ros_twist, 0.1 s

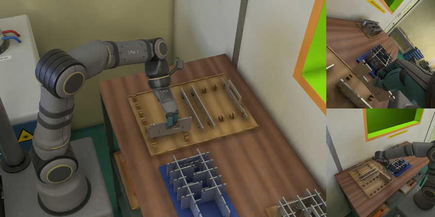R 395 59 110, 0 0 -100, 0 -100 0, 0, tips 13 34 104, 17 45 105, 3 45 106. Base. Camera 116 -702 1015, 22 65 -72, 95 -32 0

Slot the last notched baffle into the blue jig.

twist: {linear: {x: 0.002, y: -0.004, z: 0.051}, angular: {x: 0.00, y: 0.00, z: 0.00}}
gripper: {position: 0.000}
thumb: {thumb_x: 0.000, thumb_y: 0.000, thumb_z: 0.000}
index: {index_x: 0.000, index_y: 0.000, index_z: 0.000}
middle: {middle_x: 0.000, middle_y: 0.000, middle_z: 0.000}
cmd_vel: {linear: {x: 0.000, y: 0.000}, angular: {z: 0.00}}
